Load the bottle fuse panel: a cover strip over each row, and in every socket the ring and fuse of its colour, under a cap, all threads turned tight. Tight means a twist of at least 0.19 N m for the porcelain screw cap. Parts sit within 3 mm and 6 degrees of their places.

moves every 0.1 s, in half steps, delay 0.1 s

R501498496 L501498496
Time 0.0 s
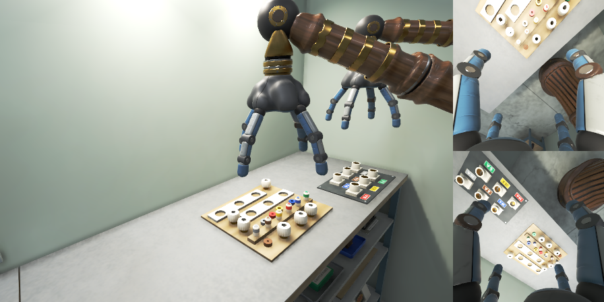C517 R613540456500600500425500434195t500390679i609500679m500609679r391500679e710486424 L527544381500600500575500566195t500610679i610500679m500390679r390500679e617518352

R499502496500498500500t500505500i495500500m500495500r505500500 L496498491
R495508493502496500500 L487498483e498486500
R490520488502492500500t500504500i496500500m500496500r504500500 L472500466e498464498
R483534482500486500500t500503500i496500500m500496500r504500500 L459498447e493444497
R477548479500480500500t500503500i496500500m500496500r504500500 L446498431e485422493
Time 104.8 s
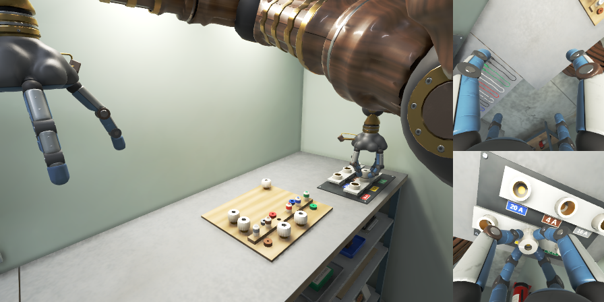C517 R646606493500600499599500512039t500471679i529499679m500529679r471500679e727520430 L425526343500600500575500566195t500610679i610500679m500390679r390500679e518468386

R500498498502444500500t500499500i502501500m500502500r498500500e497482507
R500498498500412500500t500498500i502500500m500503500r498500500
R501498496500406500500t500494500i507500500m500506500r493501500
R499498496500406500500t500494499i506500500e494478511
R498496498500406500500t500496500r497501500
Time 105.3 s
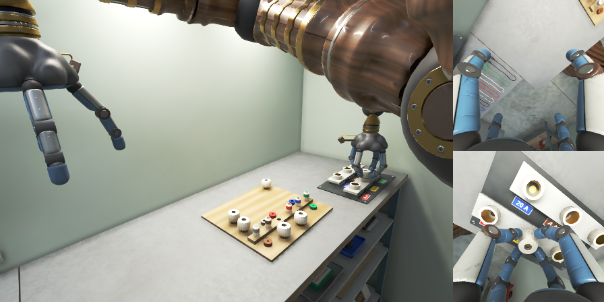C517 R646606493500600500576500565048t500466679i533499679m500534679r466500679e727515431 L425526343500600500575500566195t500610679i610500679m500390679r390500679e518468386

R500496498500406500500t500499500
R500498498500406500500e494484509
R500498498500408500500
R498498498500408500500e494484509
R499498496500408500500
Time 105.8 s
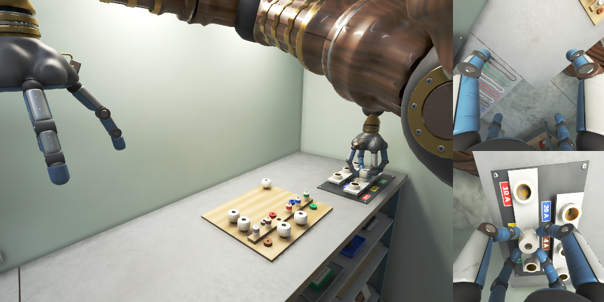C517 R646606493500600500497500600053t500463679i536499679m500536679r464500679e727510432 L425526343500600500575500566195t500610679i610500679m500390679r390500679e518468386

R501496496500406500500e490484512
R500496498500406500500
R500498498500408500500
R501498496500408500500e492484511
R500498498500408500500
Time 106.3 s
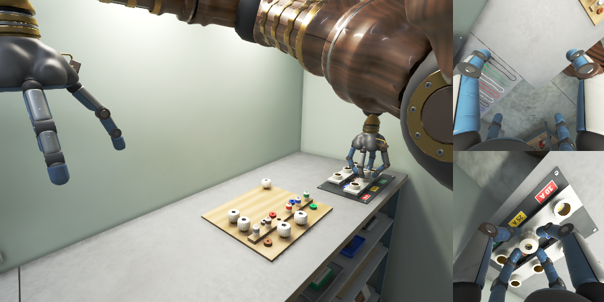C517 R646606493500600500420500560053t500463679i537499679m500536679r464500679e726506433 L425526343500600500575500566195t500610679i610500679m500390679r390500679e518468386

R500496498500408500500
R498498498500406500500e495490507
R498498498500406500500
R501498496500408498500e495488507
R501496496500408500500
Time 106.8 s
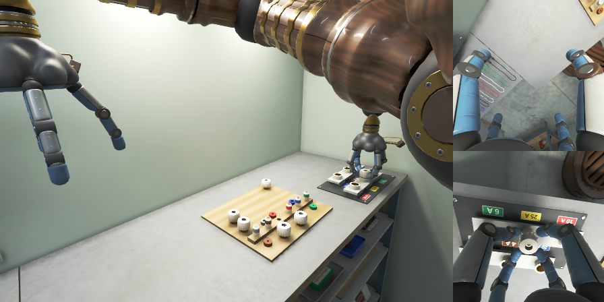C517 R646606493500600500403500475053t500463679i537499679m500536679r464500679e725502434 L425526343500600500575500566195t500610679i610500679m500390679r390500679e518468386

R498496498500406500500e495488507
R500498498500408500500t500506500i494501500m500494500r505500500
R500498498500408500500t500511500i489501500m500490500r510500500
R499498496500414500500t500503499i495500498m500495498r504500499e495494505
R498496498500446500500t500501500i498500500m500498500r501500500
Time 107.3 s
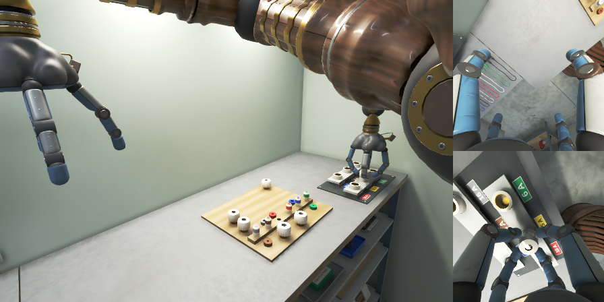C517 R646606493500600500458500409040t500471679i530500679m499530679r470500679e725499435 L425526343500600500575500566195t500610679i610500679m500390679r390500679e518468386

R500496498t500503499i497500499m501497499r503500499
Rt500509497i489500496m501490496r510500496
Rt500512495i483500492m501483492r516500493
R501498496502506500500t500514494i480500490m501479490r520500491
R501498496502540500500t500514493i479499490m501478489r521500490
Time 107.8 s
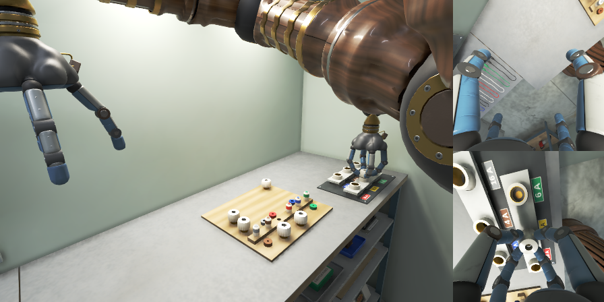C517 R646606493500600500472500404037t500472678i528501678m499529678r472500678e725499435 L425526343500600500575500566195t500610679i610500679m500390679r390500679e518468386

R500498498500576500500t500514493e500510502
R500498498500592500500i479501490
R500498498500594500500i479501489m499479489e500510502
R500498498500594500500i478501489r520499490
R500498498500594500500
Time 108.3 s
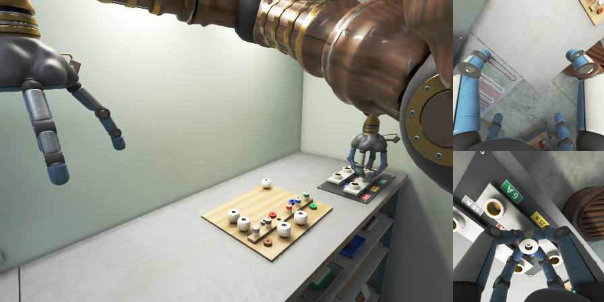C517 R646606493500600500415500448036t500473678i528500678m500528678r472501678e725502434 L425526343500600500575500566195t500610679i610500679m500390679r390500679e518468386

R500498498500594500500e497510504
R500498498500594500500
R500498498500594500500
R500498498500594500500e500514500
R500498498502594498500
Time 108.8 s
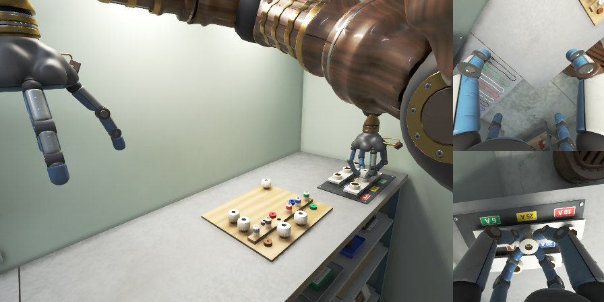C517 R646606493500600499406500535036t500472678i528500678m500528678r472501678e726505434 L425526343500600500575500566195t500610679i610500679m500390679r390500679e518468386

R500498498502594498500
R500498498500594500500e502516498
R500498498500594500500i478502489m498479490r520498490
R500498498502594500500e498512502
R500498498502594500500
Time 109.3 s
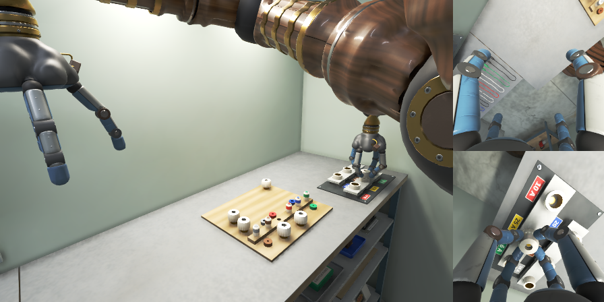C517 R646606493501600499469501595036t500472678i528500678m500528678r472500678e727509433 L425526343500600500575500566195t500610679i610500679m500390679r390500679e518468386

R500498498500594500500
R500498498500594500500e498518502
R500498498502594498500
R500498498502594498500
R500498498500594500500e500520498
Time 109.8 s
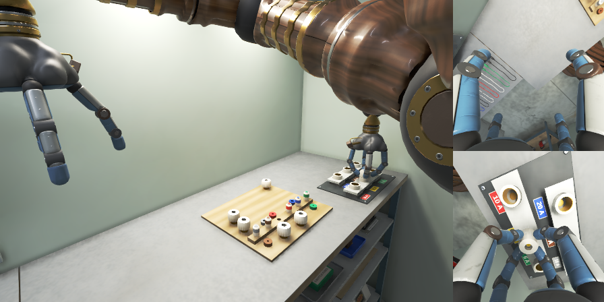C517 R646607493501600500556500583036t500472678i528499678m501528678r472501678e727514431 L425526343500600500575500566195t500610679i610500679m500390679r390500679e518468386

R500498498500596500500t500515493i478505489m495479490r520496490
R500498498500596500500e498520500
R500496498502590498500i479512489m488480489r519489490
R501496496500558498500i482517491m484481490r520482490
R501496494500522500500t501515492i484522491m480482490r520476489
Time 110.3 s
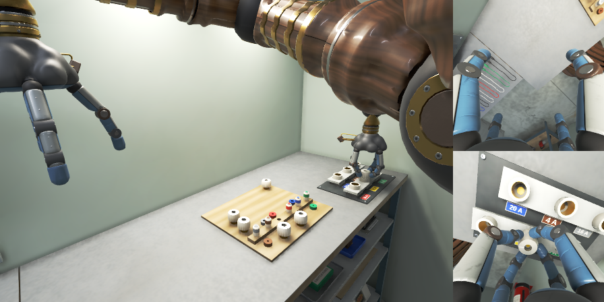C517 R645607494501600500599499515033t500473678i523489676m510525677r473513677e727519431 L425526343500600500575500566195t500610679i610500679m500390679r390500679e518468386

Ri486522492m478482490
hold
Rt501511494i488513494m487485492r516484492
Rt500504498i496504498m496495498r505496498
Rt500501500i499496499m500501500r500501500
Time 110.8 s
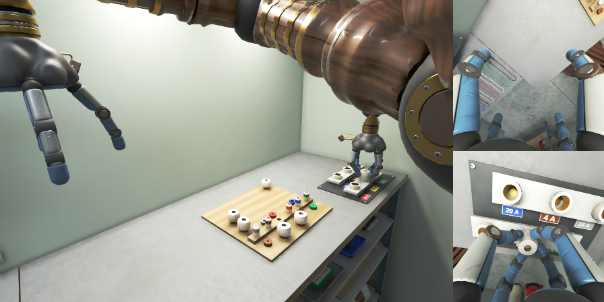C517 R646607494500600500599500513033t500471679i525496677m510525677r473513677e727519430 L425526343500600500575500566195t500610679i610500679m500390679r390500679e518468386

Rt500500499i499496499m500502500r498500500
Rt500500499i499496499m499503500r497500500
Rt500499499i499496499m499503500r497500500
Rt500496500i505499499m497507501r494498501
Rt500493500i509504500m493509501r493492501
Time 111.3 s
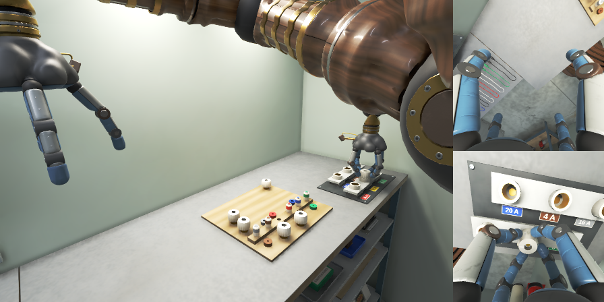C517 R646606493500600500599500510040t500469679i528490678m511529677r470514677e727519430 L425526343500600500575500566195t500610679i610500679m500390679r390500679e518468386

Ri510505500m492507501r494490501
Rt500497500i506507501m493504501r496491501
Ri502505501m496502501r498494501
Ri500504501
Rm499501500
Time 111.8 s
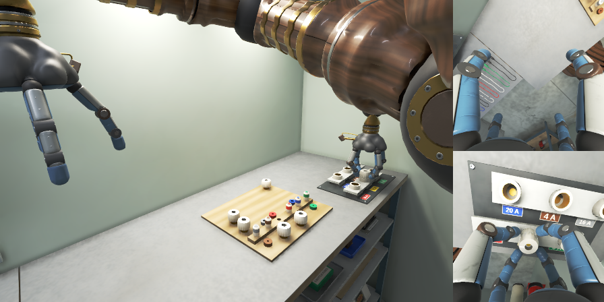C517 R646607493500600500599500510055t500462679i538498678m501537679r463501679e727519430 L425526343500600500575500566195t500610679i610500679m500390679r390500679e518468386

hold
Rm499500500
R500496498m499500500
R500488498
R500478498
R500468498e497478507
R499460496t500502500i498500500m500497500r503499500
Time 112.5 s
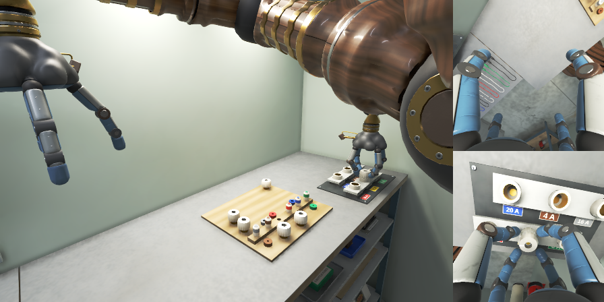C517 R646604493500600500599500510055t500462679i537500679m500537679r463501679e728516430 L425526343500600500575500566195t500610679i610500679m500390679r390500679e518468386

R493468493500496500500t500508500i492500500m500492500r505499500
R486484487500490500500t500510500i490500500m500490500r505500500
R468494474500478500500t500505500i495500500m500495500r505500500
R451496460500464500500t500504500i495500500m500496500r505500500
R431498444500450500500t500501499i498500499m500498499r502500499e476498530
